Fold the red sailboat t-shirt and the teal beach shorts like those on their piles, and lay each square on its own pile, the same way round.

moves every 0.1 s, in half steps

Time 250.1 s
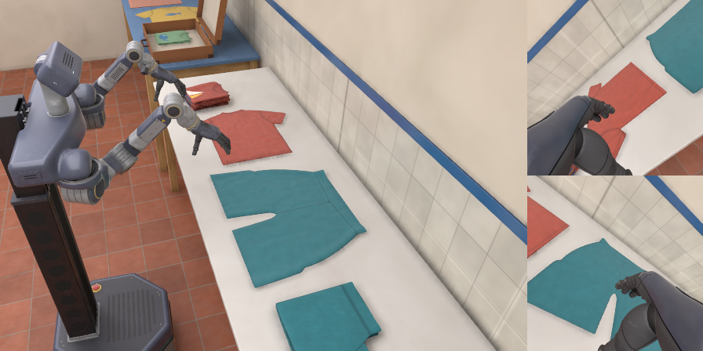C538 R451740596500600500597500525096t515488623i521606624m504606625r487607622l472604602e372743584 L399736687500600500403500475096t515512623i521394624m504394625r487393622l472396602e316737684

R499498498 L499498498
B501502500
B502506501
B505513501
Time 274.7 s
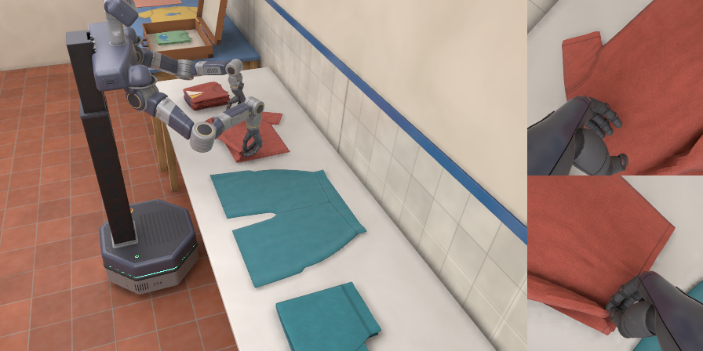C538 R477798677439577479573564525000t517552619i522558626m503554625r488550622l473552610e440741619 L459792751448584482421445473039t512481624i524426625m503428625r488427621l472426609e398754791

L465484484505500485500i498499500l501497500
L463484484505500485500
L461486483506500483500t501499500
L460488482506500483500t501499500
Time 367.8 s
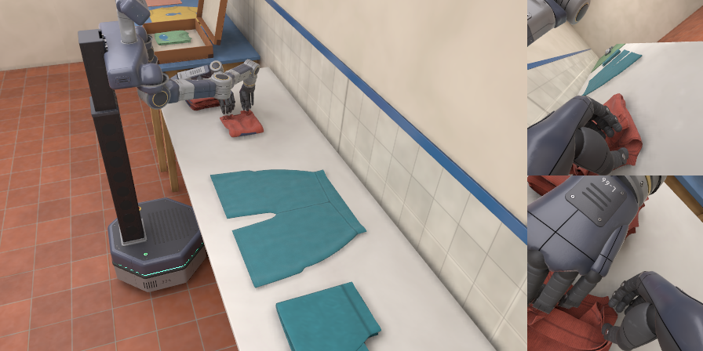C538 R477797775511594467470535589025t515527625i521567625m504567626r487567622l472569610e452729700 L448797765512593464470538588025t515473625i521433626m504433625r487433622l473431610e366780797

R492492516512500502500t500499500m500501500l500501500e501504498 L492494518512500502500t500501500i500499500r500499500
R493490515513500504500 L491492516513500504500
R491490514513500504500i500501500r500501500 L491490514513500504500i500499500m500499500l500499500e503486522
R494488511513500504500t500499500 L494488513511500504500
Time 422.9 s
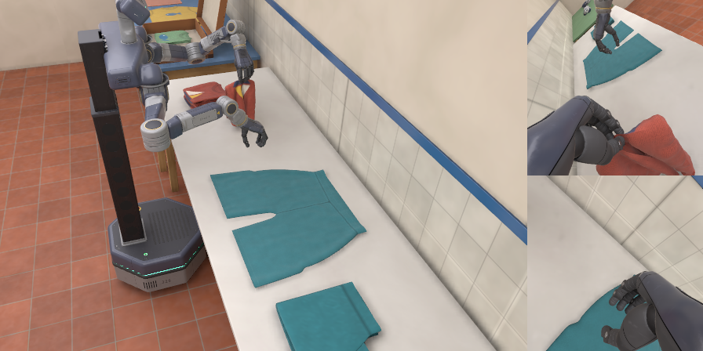C538 R488767648500600500591500542031t515524624i521570625m504570625r487570622l473572610e405718586 L472745750499600503462497593000t517456623i521442626m503447625r488450622l472449609e411737804

L515496505501484498500
L515496505501484498500
L516498503498484499500
L518498504498484499500
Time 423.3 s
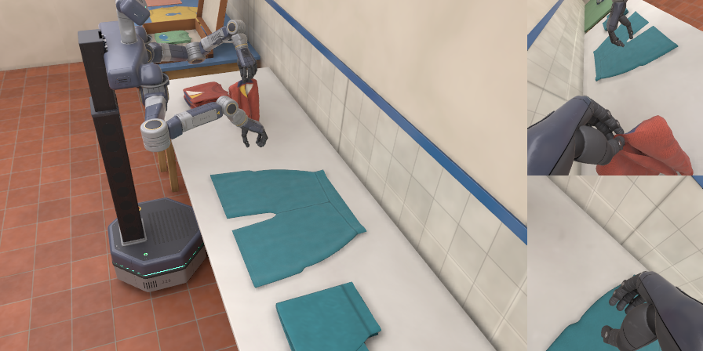C538 R488767648500600500591500542031t515524624i521570625m504570625r487570622l473572610e405718586 L476745751499600502451497587000t517456623i521442626m503447625r488450622l472449609e411736804

L518496504501482498500e501490503
L518496504501482498500r500501500
L519498506500482500500
L520498504498480499500
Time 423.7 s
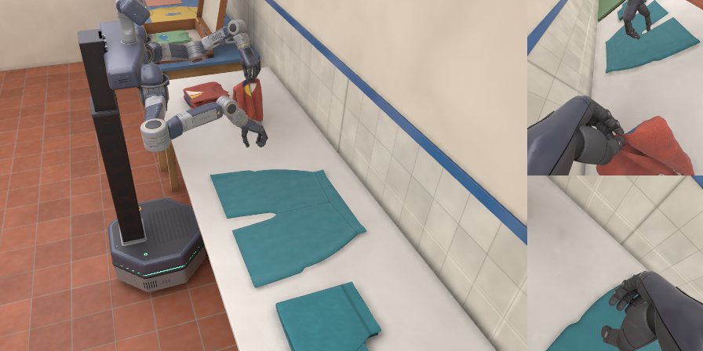C538 R488767648500600500591500542031t515524624i521570625m504570625r487570622l473572610e405718585 L481745752499600502440497580000t517456623i521442626m503447625r488451622l472449609e412735804

L520496504499480497500
L522496505499480497500
L522498505501478498500
L522498505501478498500
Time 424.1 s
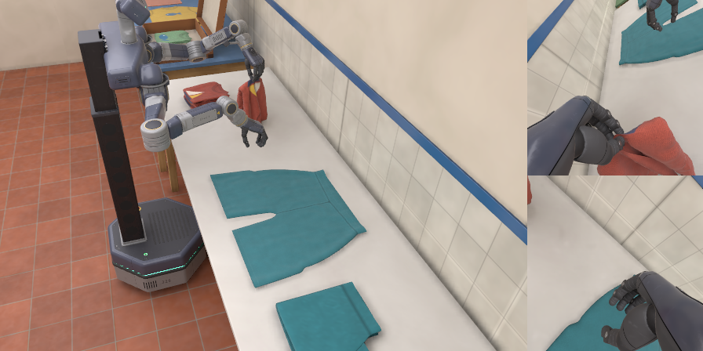C538 R488767648500600500591500542031t515524624i521570625m504570625r487570622l473572610e405718585 L485744752499600501429498571000t517456623i521442626m503447625r488451622l472449609e412734803

L522498505498478499500
L522498503498478499500
L522498503501478498500
L522498505501478498500
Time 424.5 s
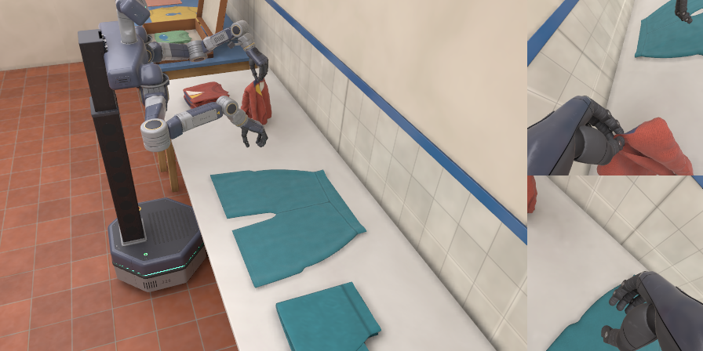C538 R488767648500600500591500542031t515524624i521570625m504570625r487570622l473572610e405718585 L491744753499600501418499558000t517456623i521442626m503447625r488451622l472449609e414733801

L522498505499478497500
L522498503499478497500
L522498503499476497500e509488492
L522498503499476497500e508484494
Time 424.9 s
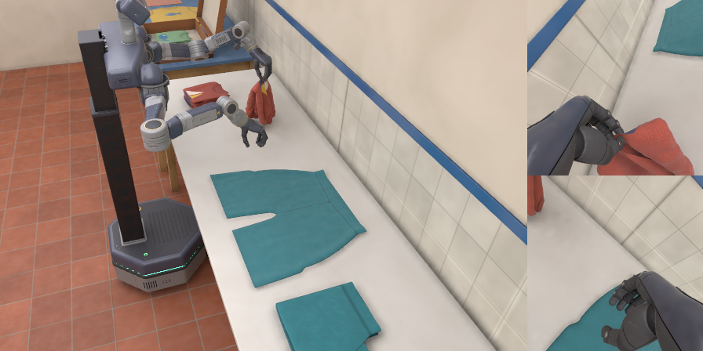C538 R488767648500600500591500542031t515524624i521570625m504570625r487570622l473572610e405718585 L497744753501600500409501541000t517456623i521442626m503447625r488451622l472449609e415731800

L520498504501478498500e509488491
L520498503501478498500
L521500501501478498500
L520500503499478497500
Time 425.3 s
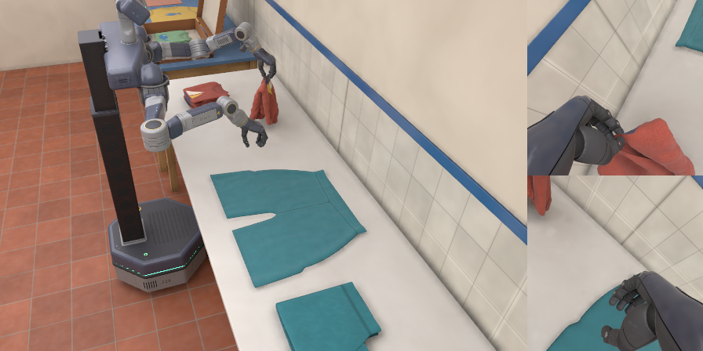C538 R488767648500600500591500542031t515524624i521570625m504570625r487570622l473572610e405718585 L503744754501600500403501525000t517456623i521442626m503447625r488451622l472449609e417729798

L518498502499478496500
L518498502501478496500
L518498502501478498500
L519498500499480497500
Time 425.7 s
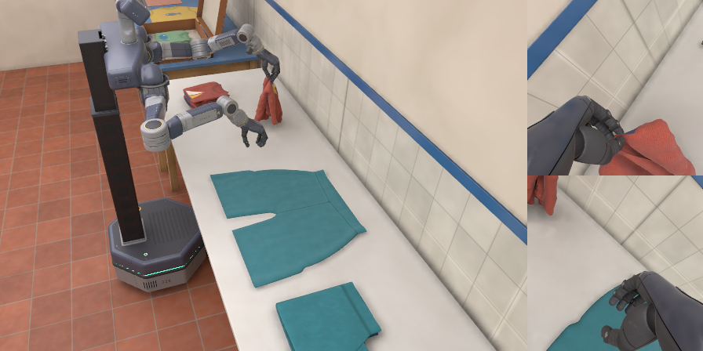C538 R488767648500600500591500542031t515524624i521570625m504570625r487570622l473572610e405718585 L507744754503600501401503510000t517456623i521442626m503446625r488451622l472449609e420727794

L518500502501480498500
L518500502501480498500
L516500501501480498500
L515500501501482496500
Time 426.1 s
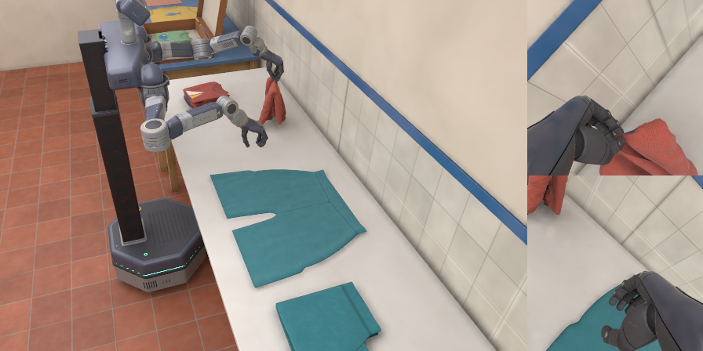C538 R488767648500600500591500542031t515524624i521570625m504570625r487570622l473572610e405718585 L512745754504600501400504493000t517456623i521442626m503446625r488451622l472449609e422725790

L515500501499482496500
L515498501499482497500
L513498500501484498500
L511500499501486498500
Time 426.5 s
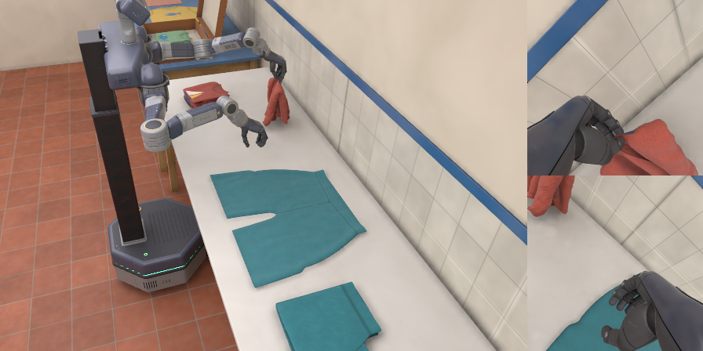C538 R488767648500600500591500542031t515524624i521570625m504570625r487570622l473572610e405718585 L516745754506600502402506480000t517456623i521442626m503446625r488451622l472449609e424724786

L510500501501486498500
L511500499501486498500
L510500501501486498500
L508498501498490499500
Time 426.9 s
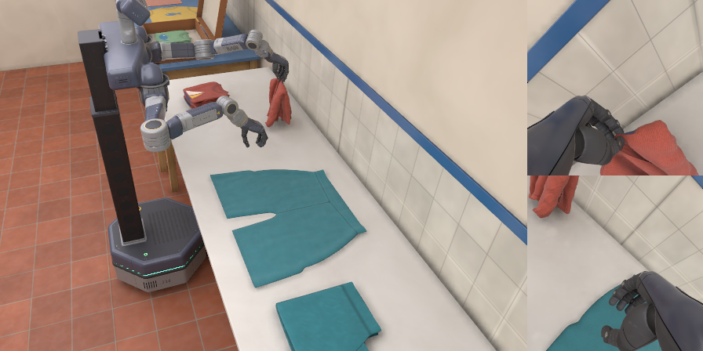C538 R488767648500600500591500542031t515524624i521570625m504570625r487570622l473572610e405718585 L519745754506600503405507471000t517456623i521442626m503446625r488451622l472449609e426722782

L502498501498494499500
hold
hold
hold
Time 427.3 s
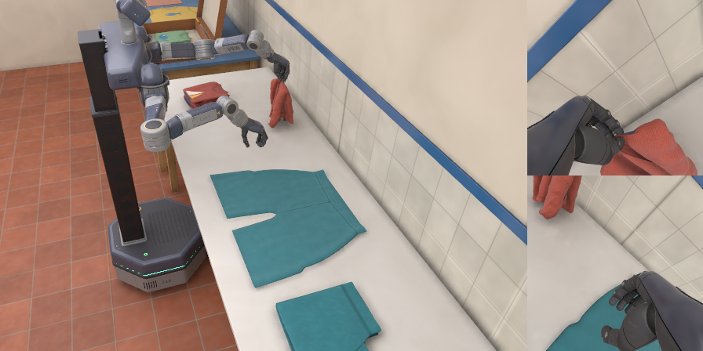C538 R488767648500600500591500542031t515524624i521570625m504570625r487570622l473572610e405718585 L520745754507600502406507467000t517456623i521442626m503446625r488451622l472449609e426722781

L497498501
hold
hold
hold
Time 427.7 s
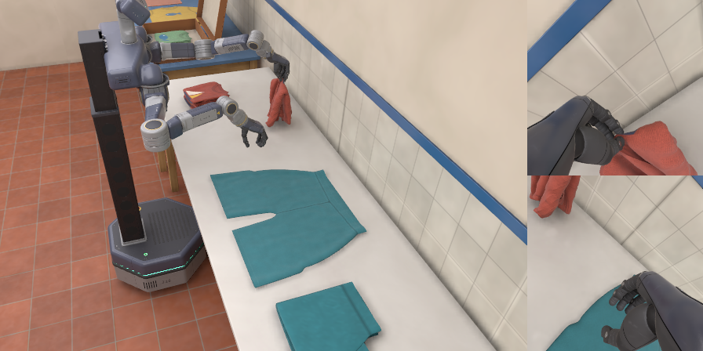C538 R488767647500600500591500542031t515524624i521570625m504570625r487570622l473572610e405718585 L520745754507600502406507467000t517456623i521442626m503446625r488451622l472449609e426722781

hold
hold
hold
hold
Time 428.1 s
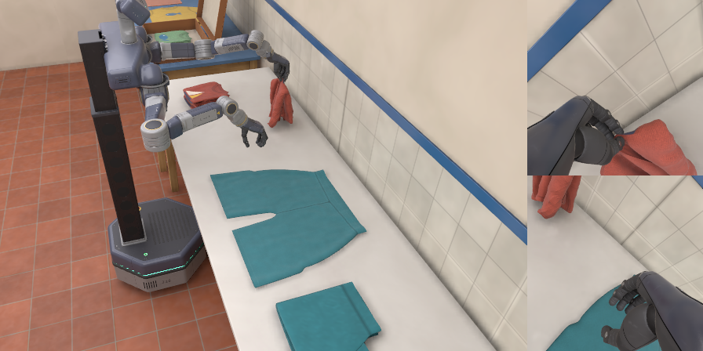C538 R488767648500600500591500542031t515524624i521570625m504570625r487570622l473572610e405718585 L520745754507600502406507467000t517456623i521442626m503446625r488451622l472449609e426722781

hold
hold
hold
hold
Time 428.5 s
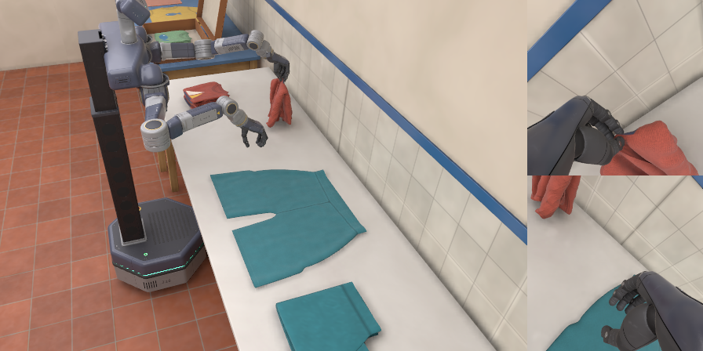C538 R488767648500600500591500542031t515524624i521570625m504570625r487570622l473572610e405718585 L520745754507600502406507467000t517456623i521442626m503446625r488451622l472449609e426722781

hold
hold
hold
hold
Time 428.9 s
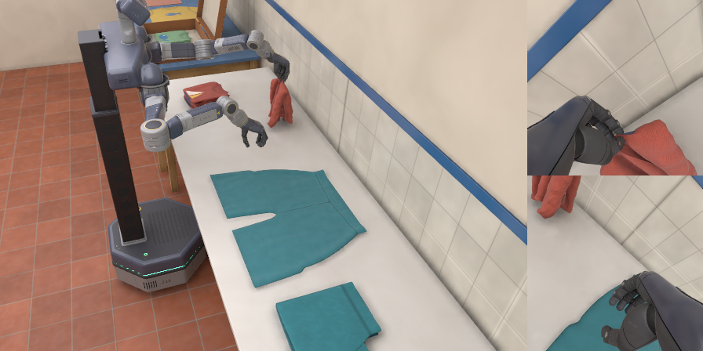C538 R488767648499600500591500542031t515524624i521570625m504570625r487570622l473572610e405718585 L520745754507600502406507467000t517456623i521442626m503446625r488451622l472449609e426722781

hold
hold
hold
hold
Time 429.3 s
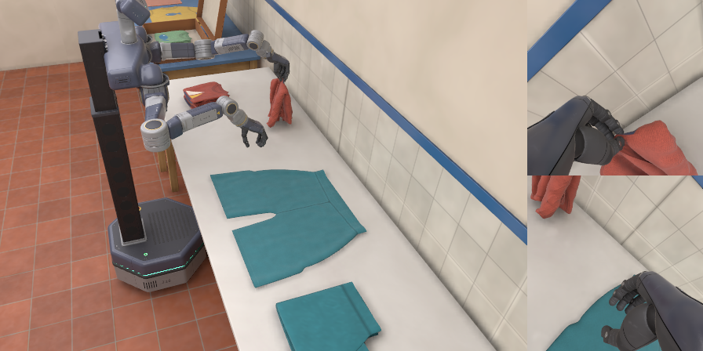C538 R488767648500600500591500542031t515524624i521570625m504570625r487570622l473572610e405718585 L520745754507600502406507467000t517456623i521442626m503446625r488451622l472449609e426722781

hold
hold
hold
hold
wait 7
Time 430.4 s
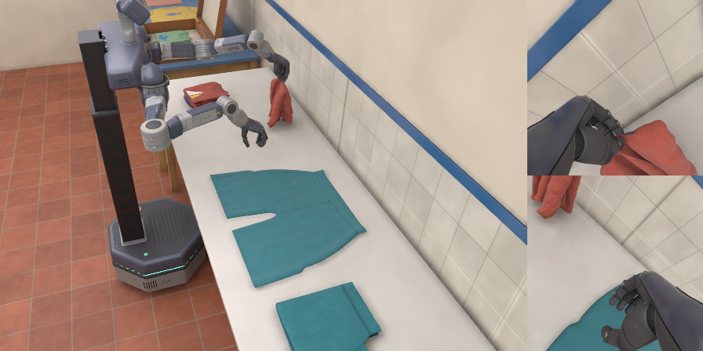C538 R488767648500600500591500542031t515524624i521570625m504570625r487570622l473572610e405718585 L520745754507600502406507467000t517456623i521442626m503446625r488451622l472449609e426722781

L490504499501500498500e497502508
L482512496501500496500e494508517
L478516497502500494500
L476514496502500494500
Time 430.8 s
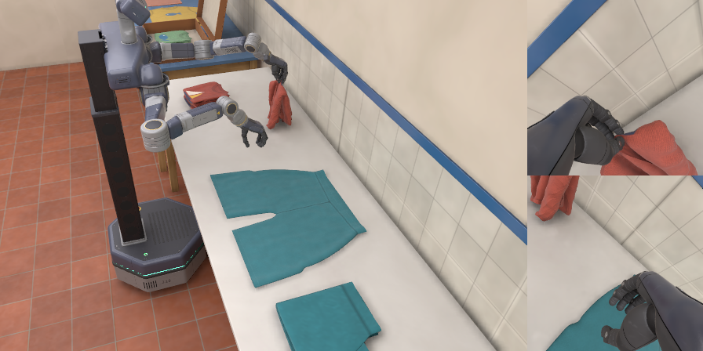C538 R488767648499600500591500542031t515524624i521570625m504570625r487570622l473572610e405718585 L518748753509600503406510467000t517456623i521442626m503446625r488451622l472449609e425724784

L475516494502500494500
L475518494502500494500
L473518493502500494500
L471518492502500494500
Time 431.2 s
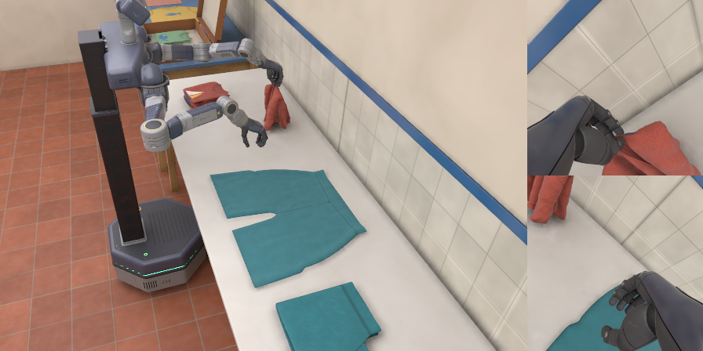C538 R488767647499600500591500542031t515524624i521570625m504570625r487570622l473572610e405718585 L513752751514599505407515467000t517456623i521442626m503446625r488451622l472449609e422729788

L469522492502500494500
L469522492502500494500
L469522492502500494500
L467522491502500494500
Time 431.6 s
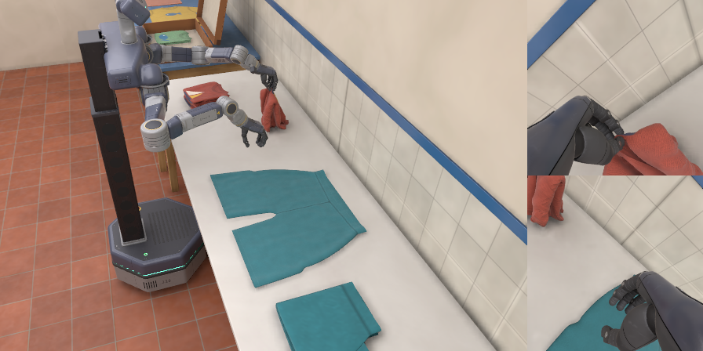C538 R488767648499600500591500542031t515524624i521570625m504570625r487570622l473572610e405718585 L507756749518598506407519468000t517456623i521442626m503446625r488451622l472449609e419735792

L466522489502500494500
L465524491503498492500e488518511
L465524491503500492500
L465524491503500492500
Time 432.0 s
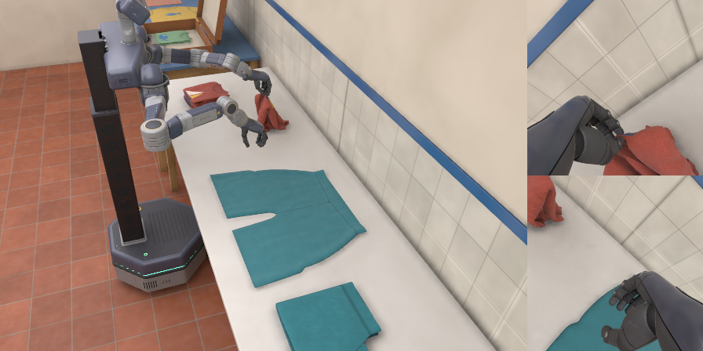C538 R488767647499600500591500542031t515524624i521570625m504570625r487570622l473572610e405718585 L500762747524597508409525468000t517456623i521442626m503446625r488451622l472449609e416740795

L463526490503500492500
L462524487503500492500
L461524489503500492500
L463526490503500492500
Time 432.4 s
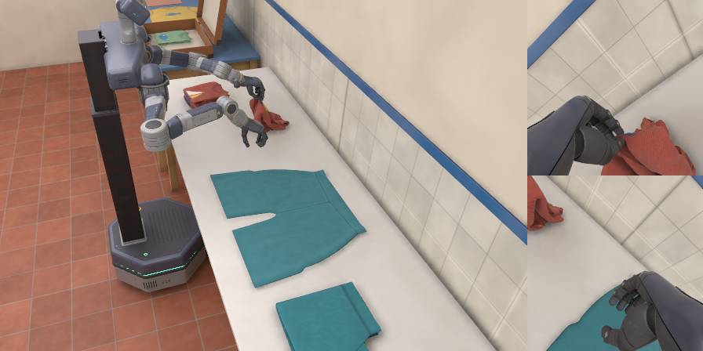C538 R488767648499600500591500542031t515524624i521570625m504570625r487570622l473572610e405718585 L492768744530595510410531468000t517456623i521442626m503446625r488451622l472449609e412746796

L463528490503500492500e485520506
L461526489503500492500e486520504
L462526487504500493500e487520502
L464526488504500493500e487520500
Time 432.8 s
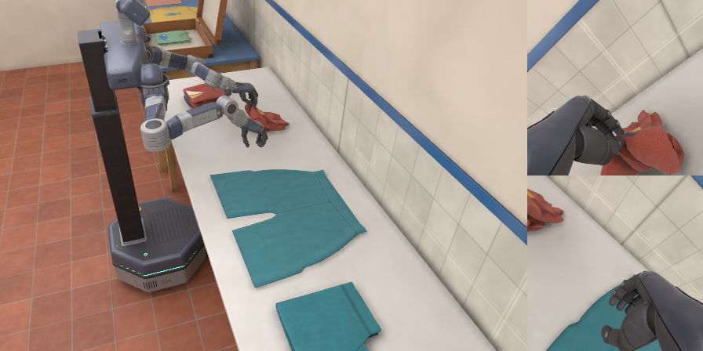C538 R488767648499600500591500542031t515524624i521570625m504570625r487570622l473572610e405718586 L485774741535593512412537470000t517456623i521442626m503446625r488451622l472449609e409751797

L463528490503500492500e487520500
L461528489503500492500
L463526490503500492500
L463526490502500494500
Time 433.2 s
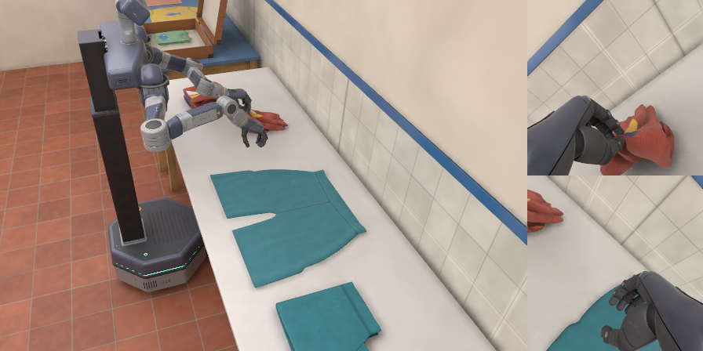C538 R488767648499600500591500542031t515524624i521570625m504570625r487570622l473572610e405718586 L477780739541590514415543470000t517456623i521442626m503446626r488451622l472449609e406755797

L463526490502500494500
L465526491503500492500
L466526489503500492500e491514495
L466524489503500492500e494512494
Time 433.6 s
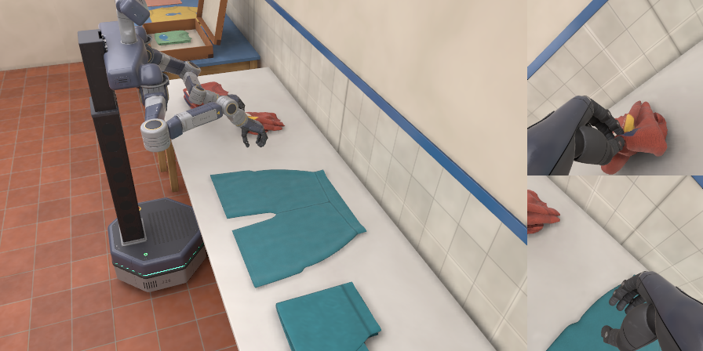C538 R488767647500600500591500542031t515524624i521570625m504570625r487570622l473572610e405718586 L470786737545588516417548471000t517456623i521442626m503446626r488451622l472449609e403760797

L465524491502500494500e492514493
L467524491502500494500e492516493
L469522492502498494500e492514491
L470520490502500494500e493514489
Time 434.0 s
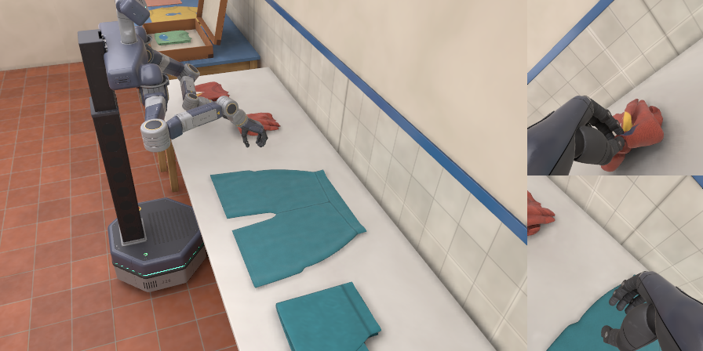C538 R488767648499600500591500542031t515524624i521570625m504570625r487570622l473572610e405718586 L463791734549585517420552472000t517456623i521442626m503446626r488451622l472449609e401763795

L469520492502500494500e494512492
L469518492502500494500
L471516492
L473516493501500496500
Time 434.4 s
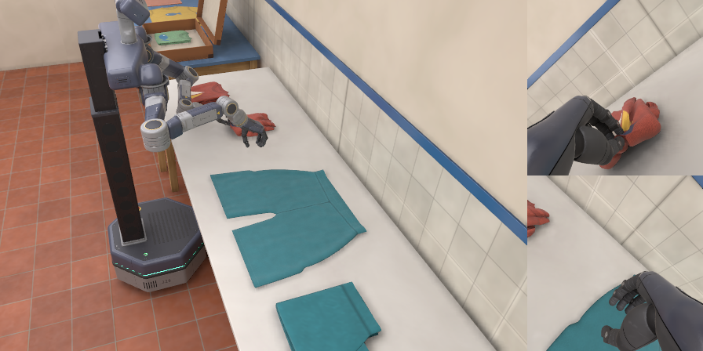C538 R488767648499600500591500542031t515524624i521570625m504570625r487570622l473572610e405718586 L457795732553583518422556473000t517456623i521442626m503446626r488451622l472449609e400766793

L475516494
L477514494501500496500
L477512492
L479510493501500496500
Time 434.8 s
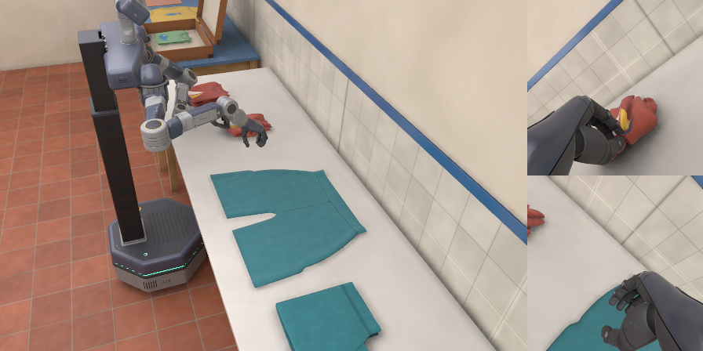C538 R488767648500600500591500542031t515524624i521570625m504570625r487570622l473572610e405718586 L452798731555581519423558473000t517456623i521442626m503446626r488451622l472449609e398768792

L486506497
Lm501506497
hold
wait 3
L500498500
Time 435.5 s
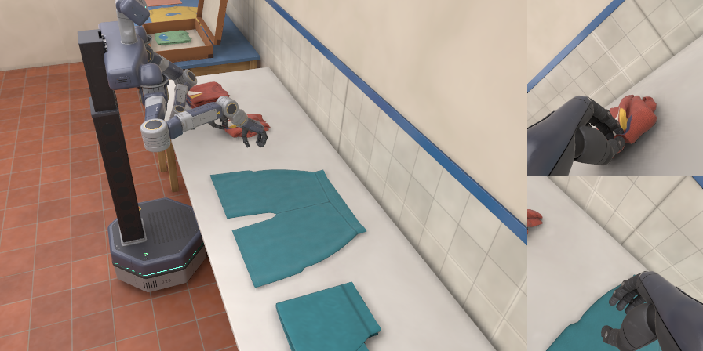C538 R488767648500600500591500542031t515524624i521570625m504570625r487570622l473572610e405718586 L451799730556581519424559473000t517456623i521442626m504446626r488451622l472449609e398769791

L501498498 B499501500
L501500496 B499502501
L503500497 B498503501
L506498496 B497504501
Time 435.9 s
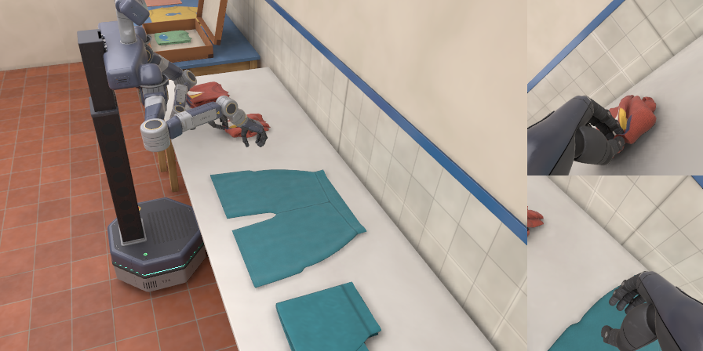C538 R487767648499600500591500542031t515524624i521570625m504570625r487570622l473572610e404718586 L451799730556581520424559473000t517456623i521442626m504446626r488451622l472449609e398769791

L509498492 B497505501
L510500491 B496506502
L512500489e512496489 B495506502
L513500487500502500500 B495507502
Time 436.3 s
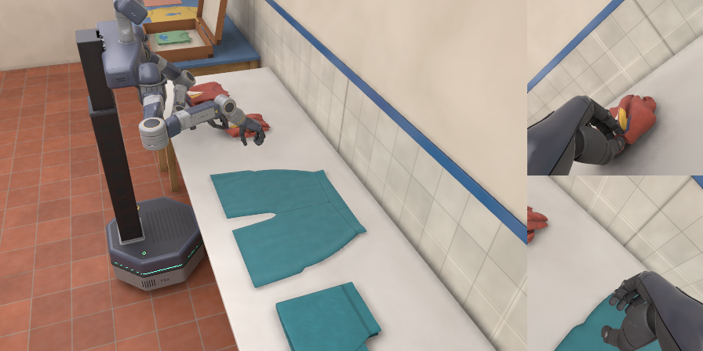C538 R485767651499600500591500542031t515524624i521570625m504570625r487570622l473572610e403718588 L451799730555581520424559473000t517456623i521442626m504446626r488451622l472449609e396769791

L513498486 B495508502
L515498486 B494509503
L518498485 B493510503
L519498481500502500500 B493511503
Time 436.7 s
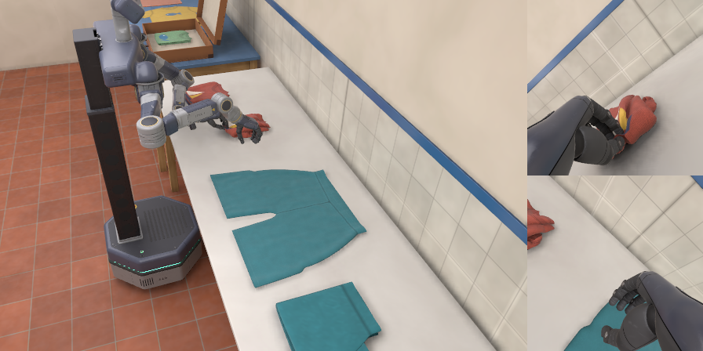C538 R482767655499600500590500543031t515524624i521570625m504570625r487570622l473572610e400718591 L451799730555581520424559473000t517456623i521442626m504446626r488451622l472449609e394769791

L520500479 B493511503
L522500480 B492511503
L523498478500502500500 B492512503
L523498478 B491513504
